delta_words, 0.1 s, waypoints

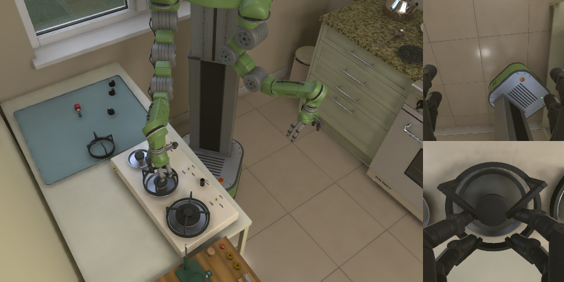R -173 1276 940, 0 100 0, 61 0 -79, 40, tips 18 -28 145, 18 28 146, -18 29 146, -18 -29 146. L 478 1325 1235, 0 100 0, -88 0 -47, 126, tips 18 74 147, 18 -74 147, -18 -74 147, -18 74 147. Base. Camera 2235, 2 75 66, 100 -3 0

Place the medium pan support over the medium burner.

R down 20 tipaway 0 close 15t502534484i495451472m495451472r495550472 L left 1 cw 1 B499500500
